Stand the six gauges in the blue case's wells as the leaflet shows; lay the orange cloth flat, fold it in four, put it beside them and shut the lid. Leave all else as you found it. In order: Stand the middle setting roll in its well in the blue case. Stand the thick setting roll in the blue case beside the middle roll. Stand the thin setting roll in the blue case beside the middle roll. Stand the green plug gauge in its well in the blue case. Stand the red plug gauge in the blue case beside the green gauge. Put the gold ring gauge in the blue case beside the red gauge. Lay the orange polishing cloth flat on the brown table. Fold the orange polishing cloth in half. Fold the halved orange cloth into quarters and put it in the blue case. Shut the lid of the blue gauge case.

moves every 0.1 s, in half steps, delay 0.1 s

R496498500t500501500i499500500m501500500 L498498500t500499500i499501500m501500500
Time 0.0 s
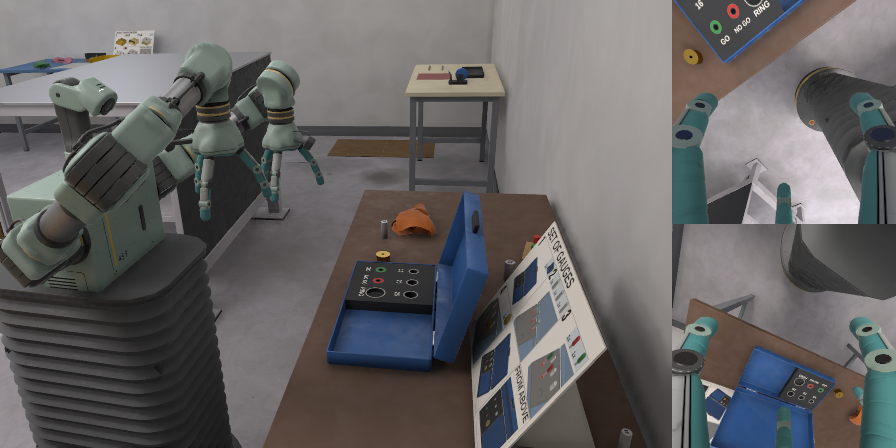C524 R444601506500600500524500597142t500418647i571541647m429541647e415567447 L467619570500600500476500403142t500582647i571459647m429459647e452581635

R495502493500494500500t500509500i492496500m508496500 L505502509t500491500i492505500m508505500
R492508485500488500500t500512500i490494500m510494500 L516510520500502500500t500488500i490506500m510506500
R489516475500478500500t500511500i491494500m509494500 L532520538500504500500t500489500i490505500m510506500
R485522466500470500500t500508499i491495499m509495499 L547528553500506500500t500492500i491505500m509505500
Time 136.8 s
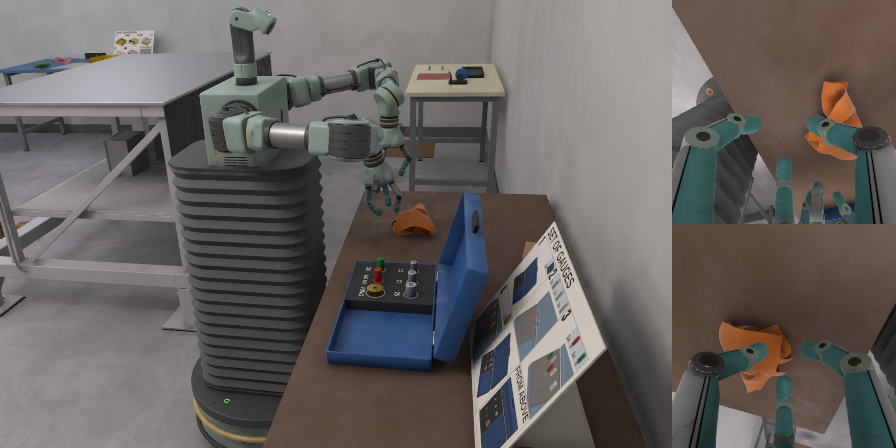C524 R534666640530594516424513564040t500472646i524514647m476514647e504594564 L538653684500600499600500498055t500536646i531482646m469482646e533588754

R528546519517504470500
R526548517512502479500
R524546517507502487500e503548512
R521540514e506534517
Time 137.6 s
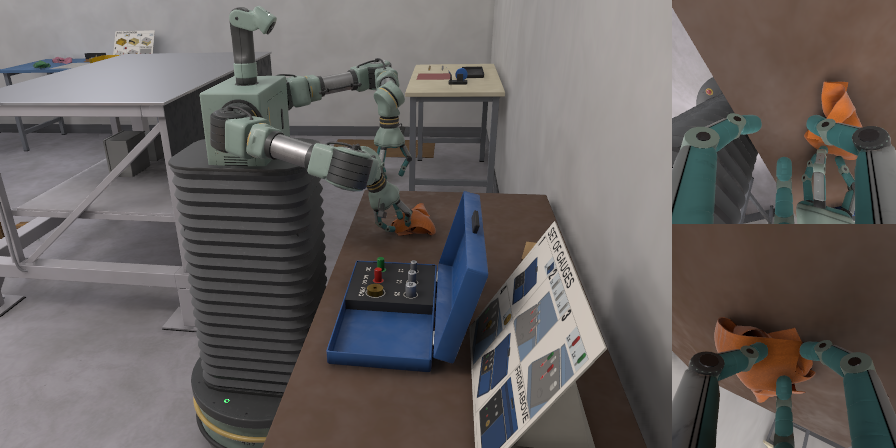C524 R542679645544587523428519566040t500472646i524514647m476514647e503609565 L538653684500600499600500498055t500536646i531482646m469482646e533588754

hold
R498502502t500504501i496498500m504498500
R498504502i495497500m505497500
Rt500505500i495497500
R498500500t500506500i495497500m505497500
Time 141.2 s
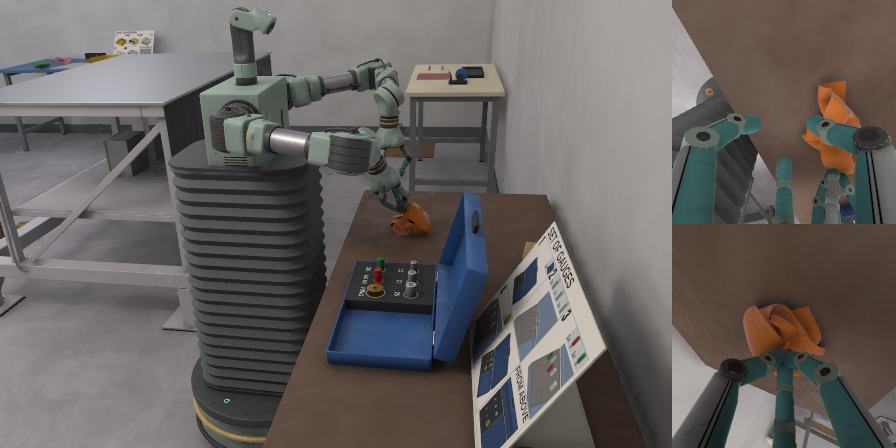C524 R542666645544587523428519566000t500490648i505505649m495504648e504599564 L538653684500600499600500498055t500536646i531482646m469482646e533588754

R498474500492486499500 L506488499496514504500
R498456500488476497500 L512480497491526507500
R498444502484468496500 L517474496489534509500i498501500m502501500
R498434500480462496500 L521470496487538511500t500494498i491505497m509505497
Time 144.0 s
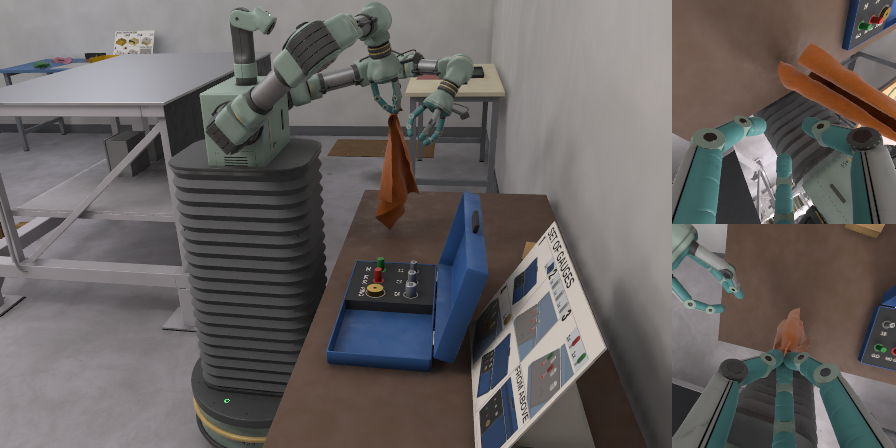C524 R537590641524595519455528415000t500490648i504506649m494504648e486541571 L561623679446579470509469405045t500531646i526485647m474485646e536579739

R492434497488460497500
R494446497490466497500
R494460497492474499500
R496476498
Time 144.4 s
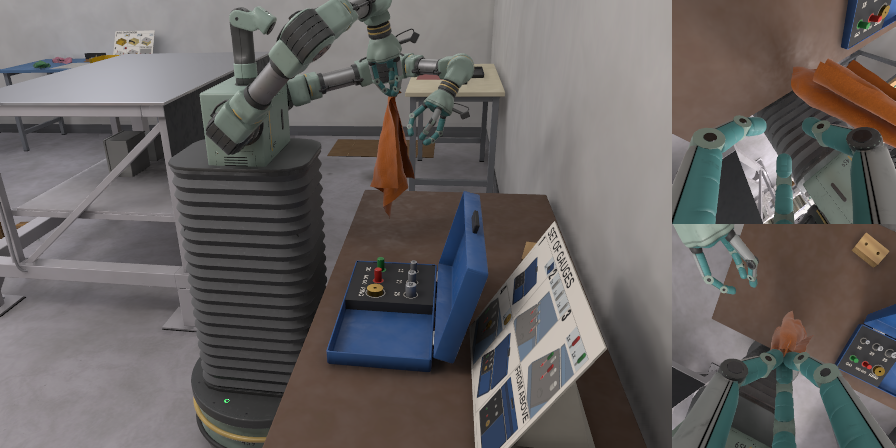C524 R536578641521596517477522405000t500490648i504506649m494504648e483536574 L561623679446579470508469405045t500531646i526485647m474485646e536579739

R496488500498494500500
hold
R496498500
hold
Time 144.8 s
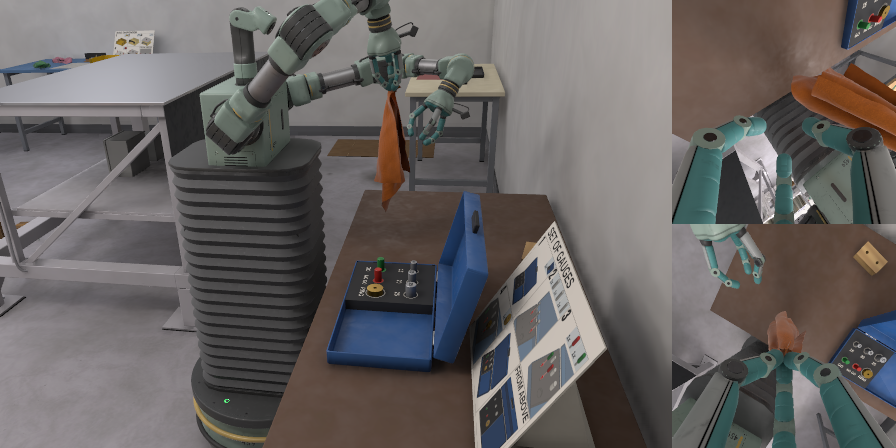C524 R536576641520597516484520403000t500490648i504506649m494504648e482534576 L561623679446579470508469405045t500531646i526485647m474485646e536579739

hold
hold
L494498501
hold
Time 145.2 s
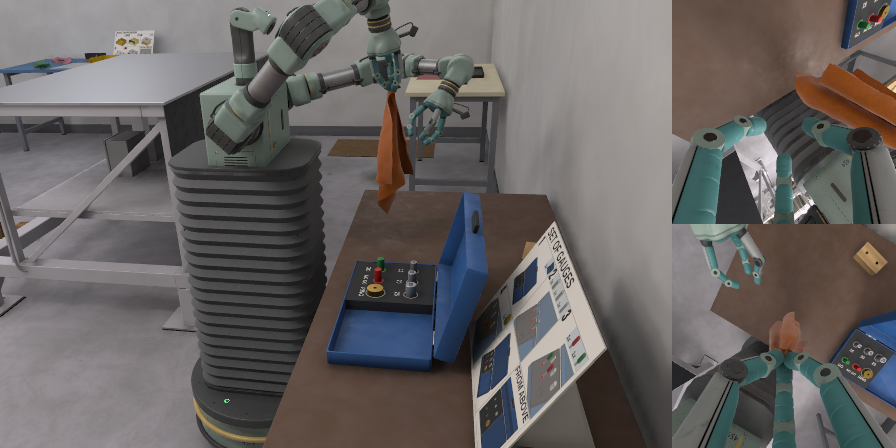C524 R536576640520597516484520403000t500490648i504506649m494504648e482534576 L561623679446579470508469405045t500531646i526485647m474485646e536579739

hold
hold
hold
hold
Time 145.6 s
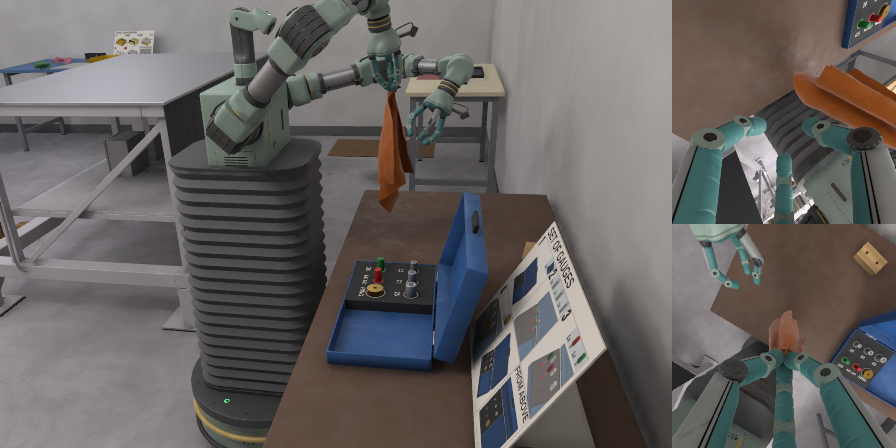C524 R536576640520597516484520403000t500490648i504506649m494504648e482534576 L561623679446579470508469405045t500531646i526485647m474485646e536579740

hold
hold
hold
hold
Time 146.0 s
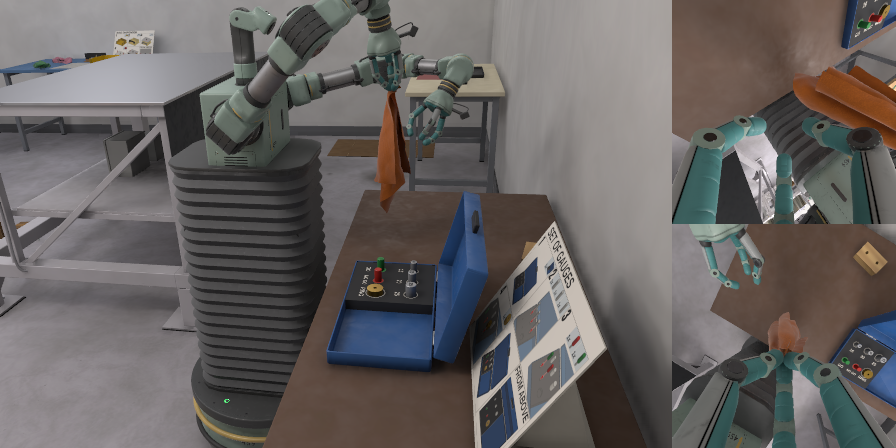C524 R536576640520597516484520403000t500490648i504506649m494504648e482534576 L561623679446579470508469405045t500531646i526485647m474485646e536579740

hold
hold
hold
hold
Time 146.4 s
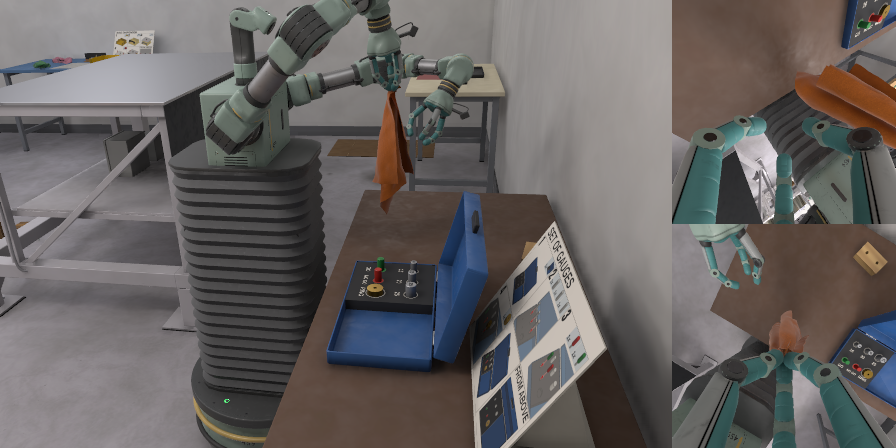C524 R536576640520597516484520403000t500490648i504506649m494504648e482534576 L561623679446579470508469405045t500531646i526485647m474485646e536579740

hold
hold
hold
hold
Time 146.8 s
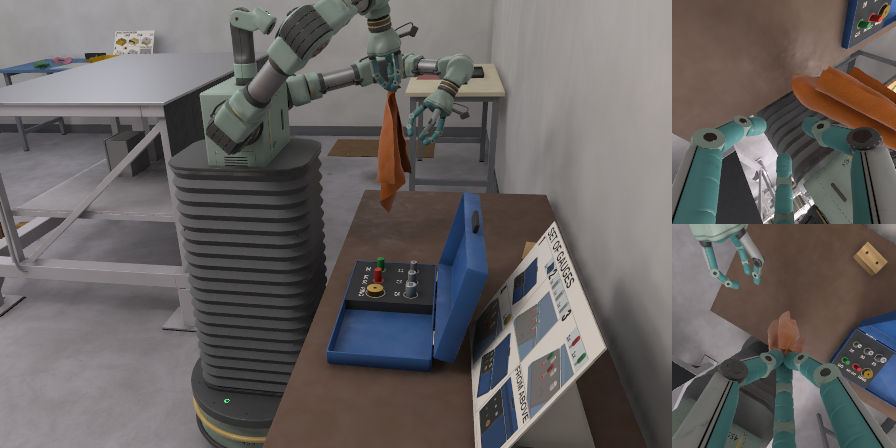C524 R536576640520597516484520403000t500490648i504506649m494504648e482534576 L561623679446579470508469405045t500531646i526485647m474485646e536579740

hold
hold
hold
hold
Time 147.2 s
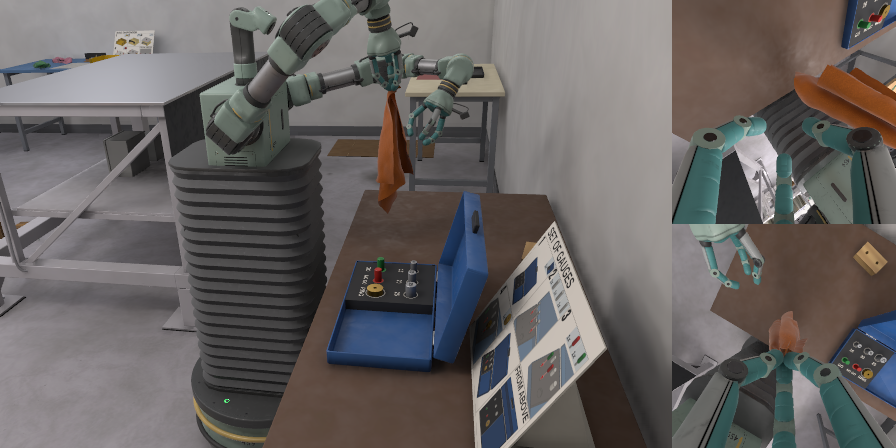C524 R536576640520597516484520403000t500490648i504506649m494504648e482534576 L561623679446579470508469405045t500531646i526485647m474485646e536579740

hold
hold
hold
hold
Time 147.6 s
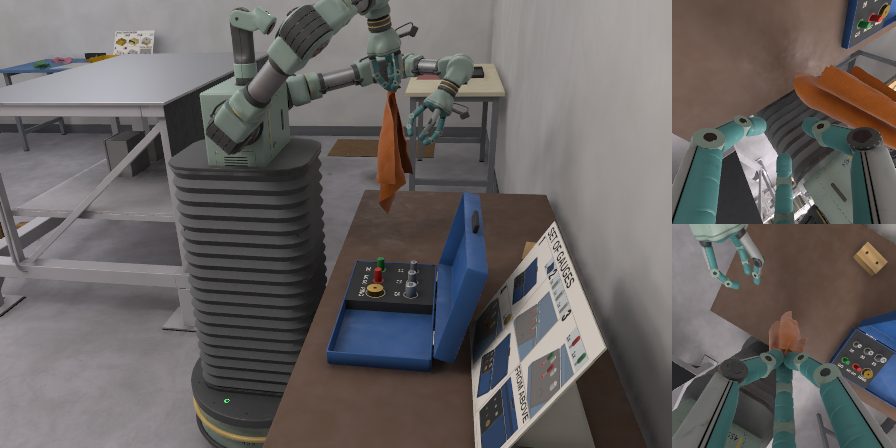C524 R536576640520597516484520403000t500490648i504506649m494504648e482534576 L561623679446579470508469405045t500531646i526485647m474485646e536579740

hold
hold
hold
R498498500498494498500
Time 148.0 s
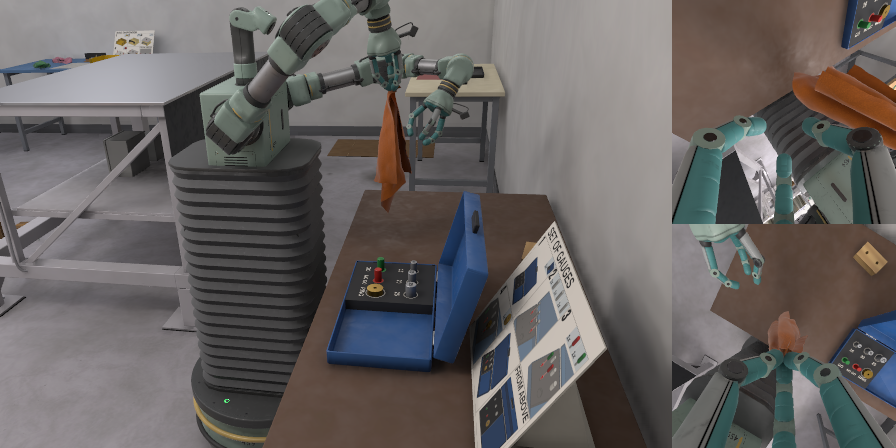C524 R536576640520597516484520403000t500490648i504506649m494504648e482534576 L561623679446579470508469405045t500531646i526485647m474485646e536579740

R498498500496486498500
R498498500494474495500
R496498500492464495500
R496498500493458493500
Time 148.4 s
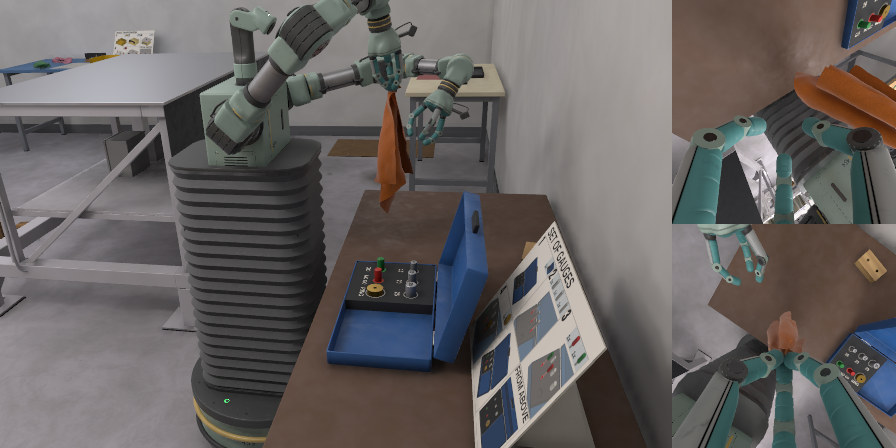C524 R536576641520597516494518402000t500490648i504506649m494504648e482534576 L561623679446579470508469405045t500531646i526485647m474485646e536579740

R496496498491456493500
R498496498491456491500
R498498500491456491500
R498498500491454491500
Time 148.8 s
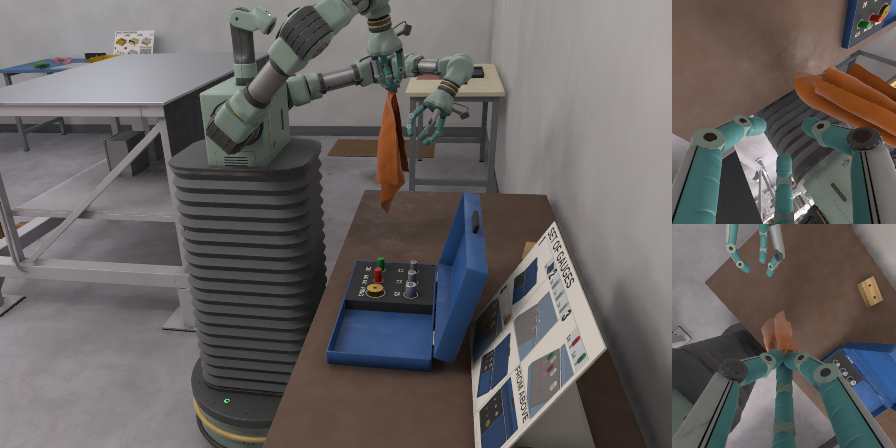C524 R536576640520597516520512403000t500490648i504506649m494504648e483535576 L561623679446579470508469405045t500531646i526485647m474485646e536579740

R496498500491454493500
R496498500491454493500
R498498500491456493500
R498498500491456493500
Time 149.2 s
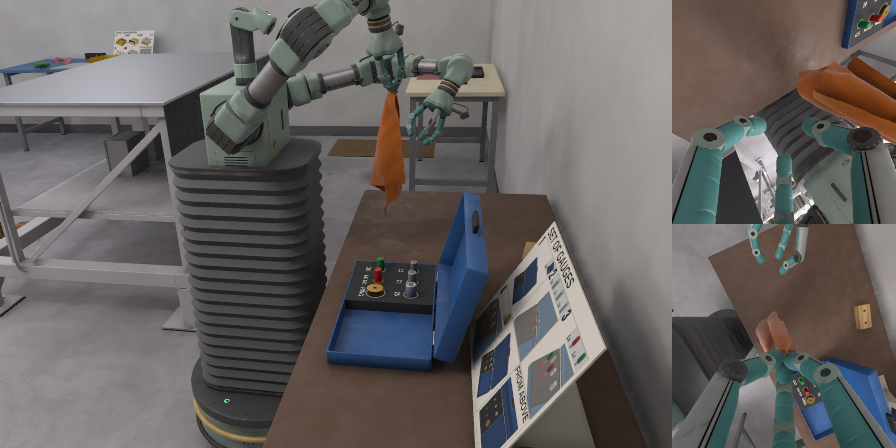C524 R536576640520597516547505412000t500490648i504506649m494504648e483535575 L561623679446579470508469405045t500531646i526485647m474485646e536579740

R498498500491456493500
R496498500491456493500
R496498500491454491500e502500502
R496498500491454491500
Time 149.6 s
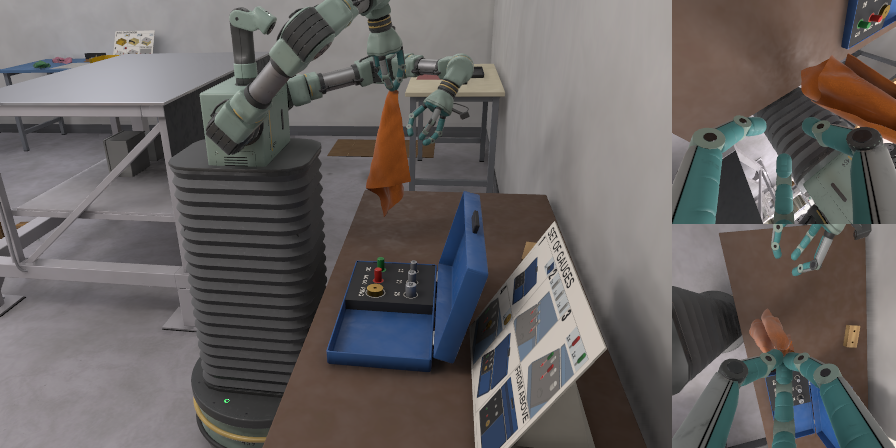C524 R536576640520597516571497430000t500490648i504506649m494504648e483535575 L561623679446579470508469405045t500531646i526485647m474485646e536579740

R496496500491454491500
R496496500491456493500
R498496500491456493500
R498498500491456493500
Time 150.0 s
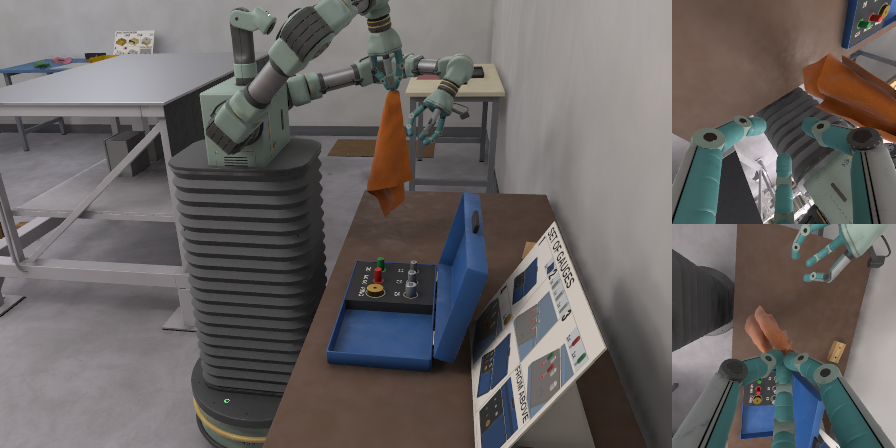C524 R536576640520597516587490452000t500490648i504506649m494504648e483535575 L561623679446579470508469405045t500531646i526485647m474485646e536579740

R498498500491456493500
R496498500491456493500
R496498500493458493500
R496498500493466493500
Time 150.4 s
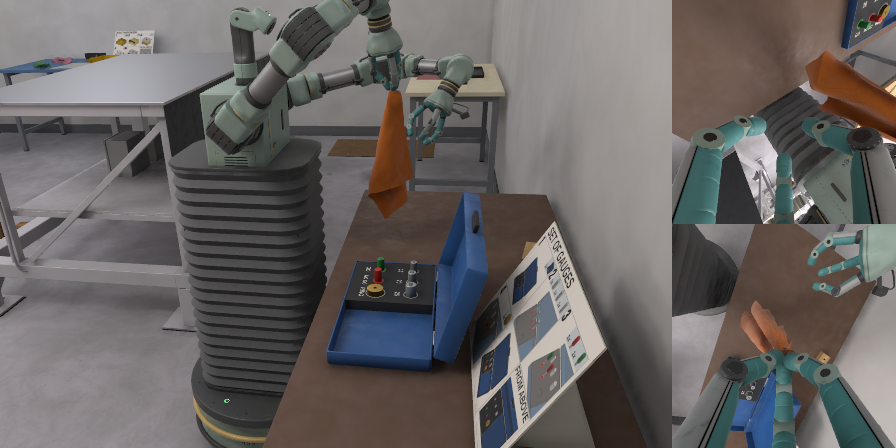C524 R536576640520597516595485474000t500490648i503506649m493504648e483535575 L561623679446579470508469405045t500531646i526485647m474485646e536579740

R498498500494476495500
R498498500496486498500
hold
hold
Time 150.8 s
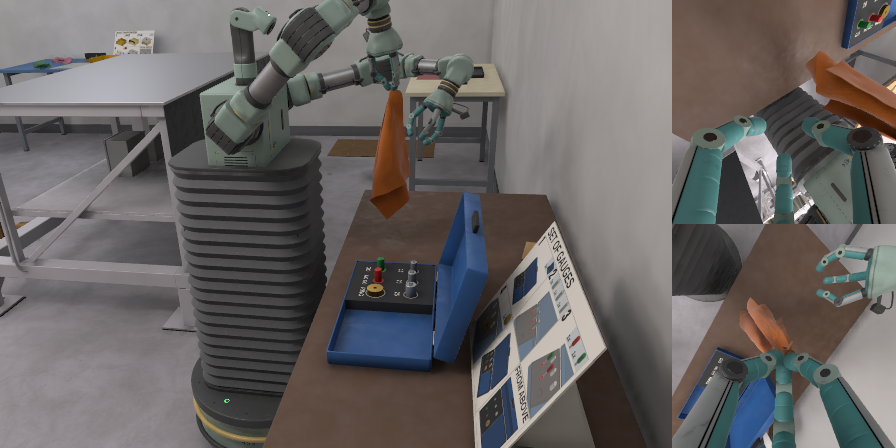C524 R536576640520597516598482489000t500490648i503506649m493504648e483535575 L561623679446579470508469405045t500531646i526485647m474485646e536579740

hold
hold
hold
hold
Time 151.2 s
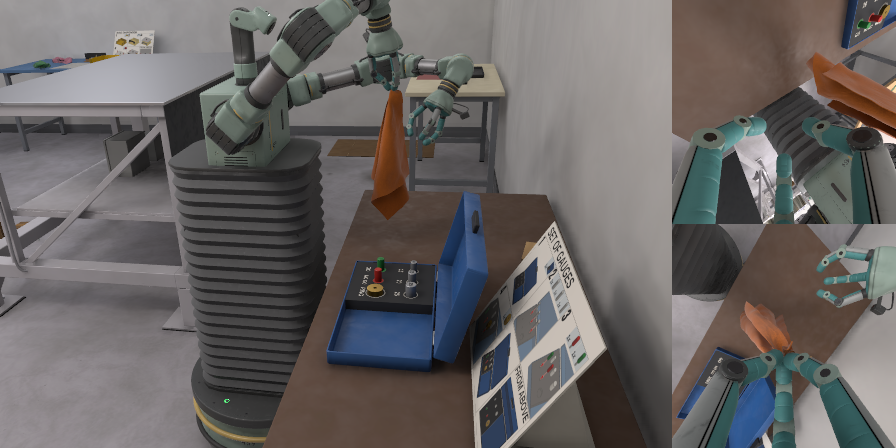C524 R536576640520597516598482489000t500490648i503506649m493504648e484535576 L561623679446579470508469405045t500531646i526485647m474485646e536579740

hold
hold
hold
hold
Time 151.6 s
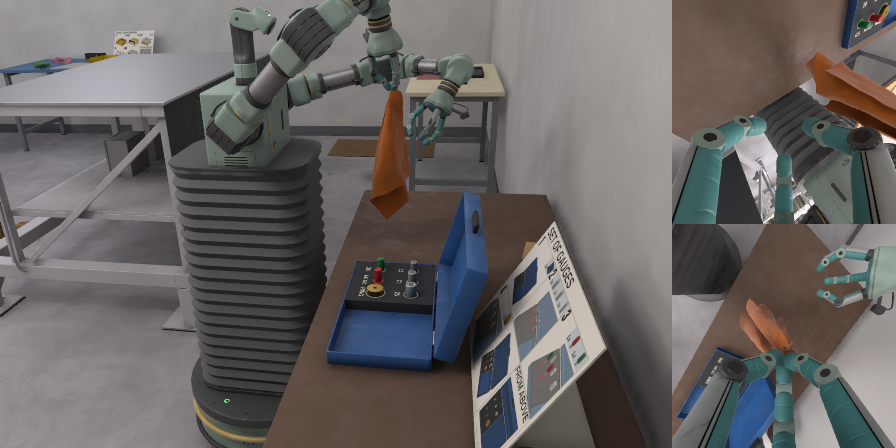C524 R536576640520597516598482489000t500490648i503506649m493504648e484535576 L561623679446579470508469405045t500531646i526485647m474485646e536579740

hold
hold
hold
hold
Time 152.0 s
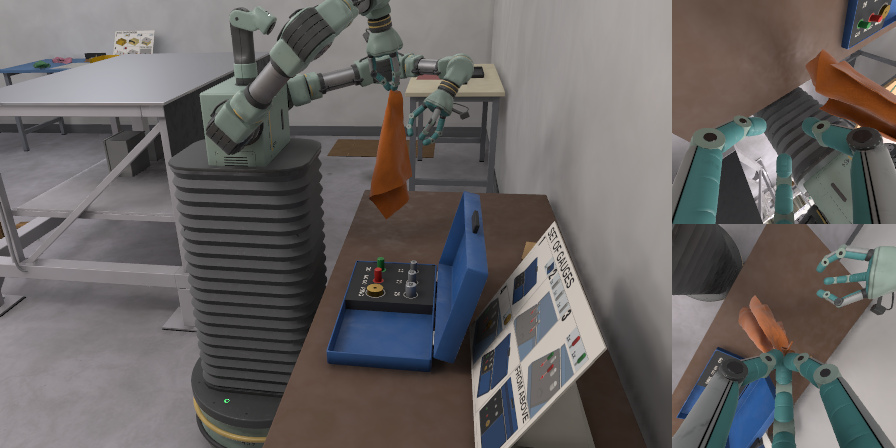C524 R536576640520597516598482489000t500490648i503506649m493504648e484535576 L561623679446579470508469405045t500531646i526485647m474485646e536579740

hold
hold
hold
hold
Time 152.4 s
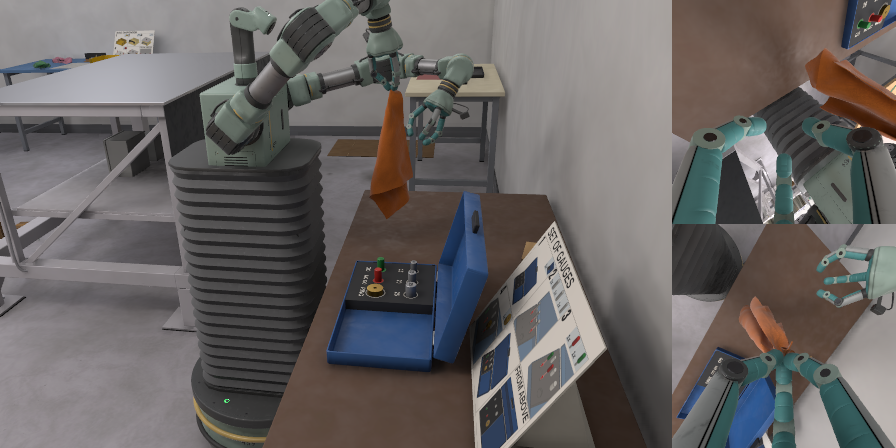C524 R536576640520597516598482489000t500490648i503506649m493504648e484535576 L561623679446579470508469405045t500531646i526485647m474485646e536579740

hold
hold
hold
hold
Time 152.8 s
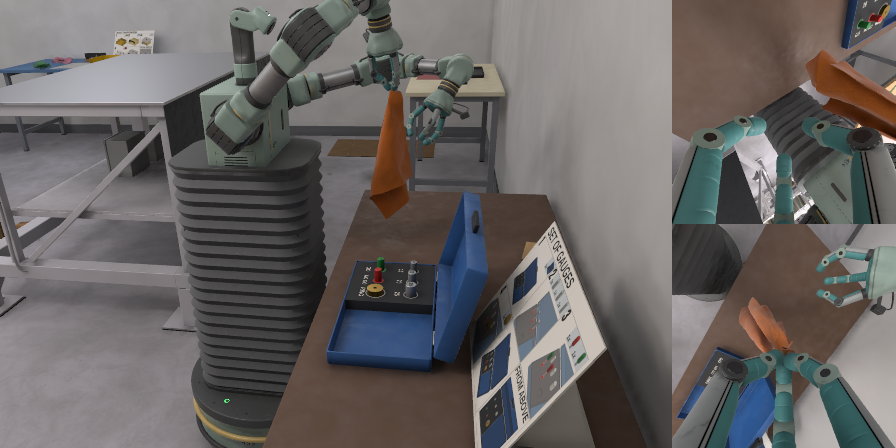C524 R536576640520597516598482489000t500490648i503506649m493504648e484535576 L561623679446579470508469405045t500531646i526485647m474485646e536579740

hold
hold
hold
hold
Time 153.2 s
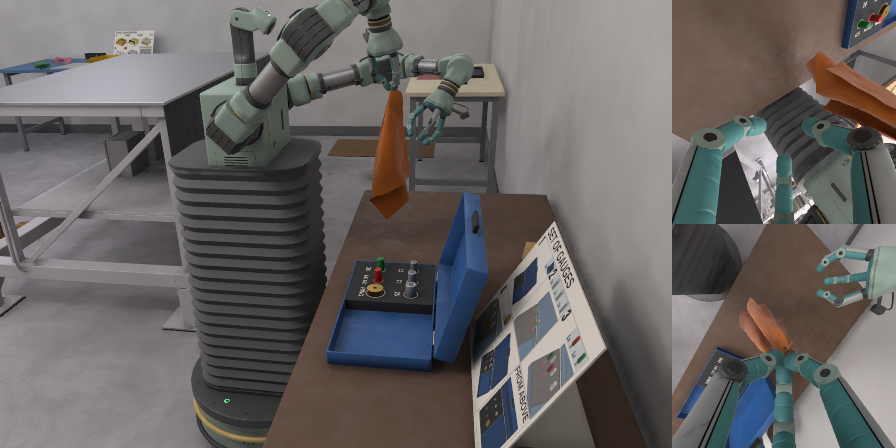C524 R536576640520597516598482489000t500490648i503506649m493504648e483535575 L561623679446579470508469405045t500531646i526485647m474485646e536579740

hold
hold
hold
L488502497498494500500i499501500m501500500
L477506491496486500500t500495499i494504498m506504498
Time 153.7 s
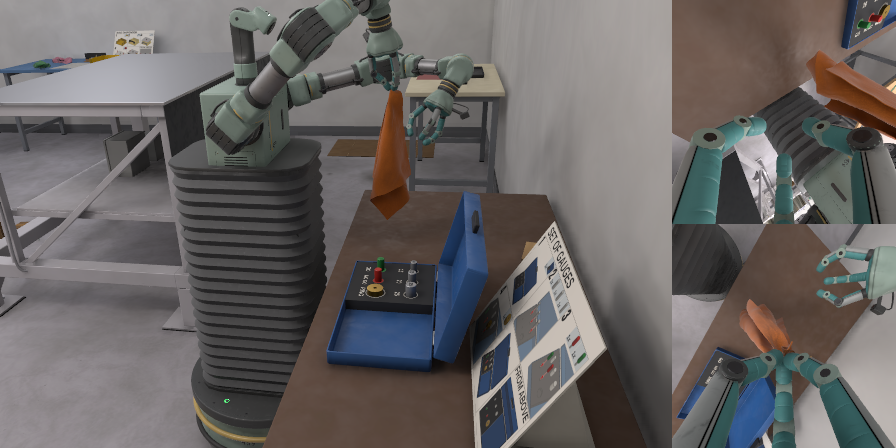C524 R536576640520597516598482489000t500490648i503506649m493504648e483535575 L561623679446579470508469405045t500531646i526485647m474485646e536579740

L461514486494476501500t500497500i498501500m502501500
L452516481492466501500t500495499i493504498m506504498
L444520476492460501500t500501501i501499501m499499501
L440520474490456501500t500501501i502499501
